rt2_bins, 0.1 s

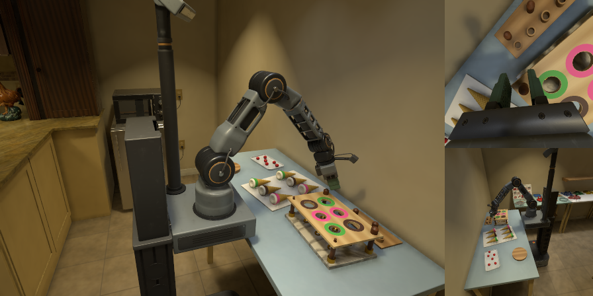R 560 -25 1005, 35 -25 -90, -57 -82 0, 32. Base. Camera -158 -756 1522, 29 88 -37, 95 -31 1

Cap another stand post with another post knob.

0 137 125 126 132 135 137 153 128 128 128
